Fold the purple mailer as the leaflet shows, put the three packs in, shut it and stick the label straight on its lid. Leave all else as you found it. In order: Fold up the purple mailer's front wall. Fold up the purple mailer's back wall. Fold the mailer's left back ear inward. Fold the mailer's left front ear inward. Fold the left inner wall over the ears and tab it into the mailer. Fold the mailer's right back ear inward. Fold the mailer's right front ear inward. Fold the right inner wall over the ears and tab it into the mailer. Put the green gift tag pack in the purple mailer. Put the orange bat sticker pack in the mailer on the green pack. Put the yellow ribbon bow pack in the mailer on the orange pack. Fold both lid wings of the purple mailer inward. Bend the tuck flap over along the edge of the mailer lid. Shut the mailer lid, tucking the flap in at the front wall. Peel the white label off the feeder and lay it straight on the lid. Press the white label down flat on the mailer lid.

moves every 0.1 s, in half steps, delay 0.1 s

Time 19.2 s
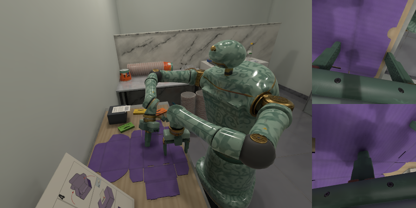C528 R481636391486589456567476430000e495574486 L516636378496600499599504511090e565580324

R504526501 L499506501
R506528503 L496504501
R508530503 L492502500
R511530503 L487502498
R514530503 L484502498
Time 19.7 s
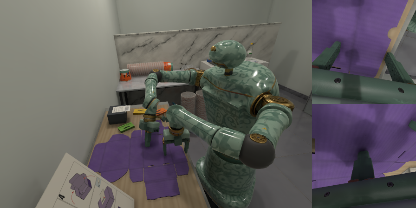C528 R481636391485588456567476430000e495575486 L516636378496600499599504511091e564580324

R515530505 L484502498
R517530503506498494500 L486498497
L487494498
L487486498
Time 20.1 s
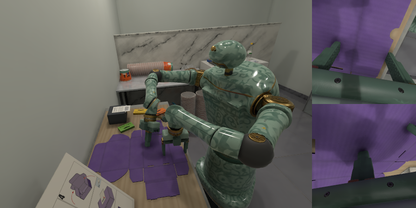C528 R481636391484588456568477430000e495574486 L515636378497600499599503511092e564580324

L484478498500500506500
L484472498500500511500
L482468498498500516500
L477466497498498518500
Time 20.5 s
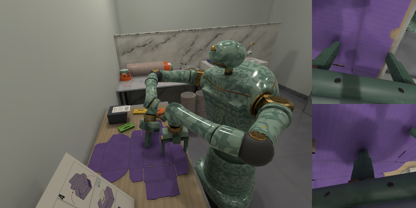C528 R481636391484588456568477430000e495574486 L514633378494600499599506511093e565577324

L473464495498498521500
L469464497498500524500
L465466495498500524500
R514530503 L459470495497500525500
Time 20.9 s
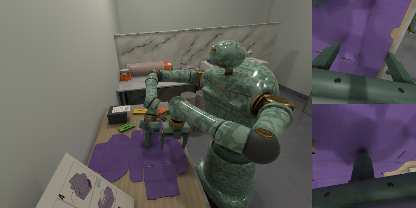C528 R482636391484588456568477430000e495574486 L512625378483599498598517511093e566574323

R511530503 L456474495498498527500
L452480494498500530500
R508530503 L449488493497500528500
L449498493497500523500
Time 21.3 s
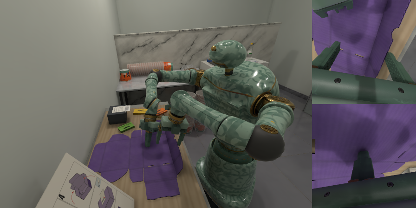C528 R482636391484588456568477430000e495575486 L506618377469595497594531511091e567571323

R506530503 L449508493500500517500
L449518493
L455526494
L469528497500498506500
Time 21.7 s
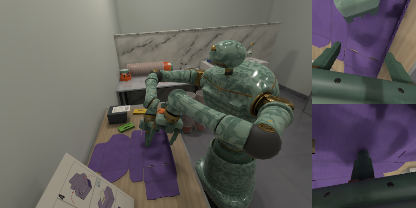C528 R482636391485588456568476430000e495575486 L497616376462592496592538510089e565572325

hold
L493502498500500506500
hold
hold
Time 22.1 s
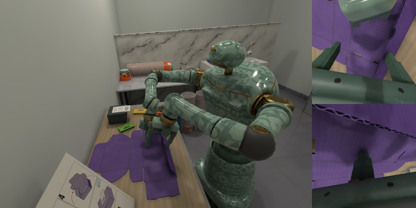C528 R482636391486588456568476430000e495575486 L494620376460592495591540511091e564574325

R504526501 L489516497508504503494
R503524503 L480532497517508503500
L479538495523510503500
L483536497523508503500
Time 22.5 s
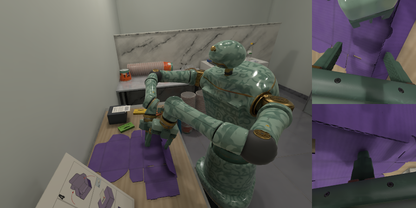C528 R482636391486589456568476430000e495574486 L492623376459591504591540510085e566580322

L487534498517508503500
L487538498511506503500
L487540498
L489538497
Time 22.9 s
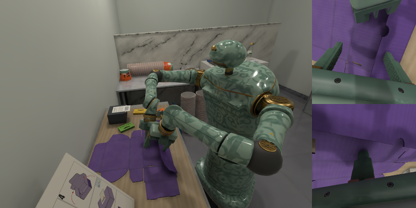C528 R482636391486589456568477430000e495575486 L491625376459590516591540511084e568584320

L499524493
L510508485500500503500
L523492472
L536480465500500503475
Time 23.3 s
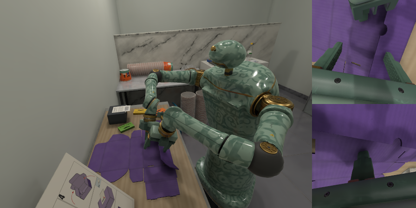C528 R482636391486589456568476430000e495575486 L493625374460590517592539511085e571584318

L554486470
L564498477500500500460
L565514490502500482476
R503522503 L558528500503502466476
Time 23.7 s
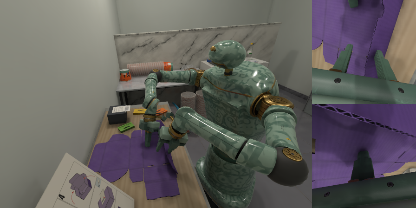C528 R482636391486589456568476430000e495575486 L505623369460590517592538511035e581583312

R503512503 L538536505502502473500
R503498503 L521538502500500489496
R503478503 L514524500
R503456500 L513510502500500500488
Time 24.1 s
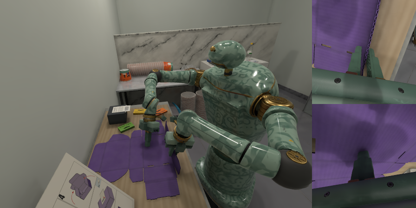C528 R482636391487590457567476430000e495573486 L512631369474595518596524511012e581585312

R503444500
R500446500
R500466500
hold
